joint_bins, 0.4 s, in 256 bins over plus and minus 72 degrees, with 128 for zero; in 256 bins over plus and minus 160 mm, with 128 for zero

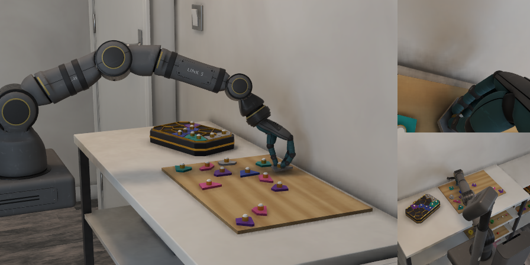R joints 5 60 -22 52 4 37 27, 673 -204 33, 0 0 -100, 77 -64 0, 5, tips 13 31 105, 18 48 105, 3 50 105. Torso joints 465. Base. Camera -118 -1612 513, 36 90 -24, 93 -38 -1

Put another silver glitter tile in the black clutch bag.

130 108 146 146 129 123 95 0 128 127 128 128 129 129 128 128 128 128 128 128 128
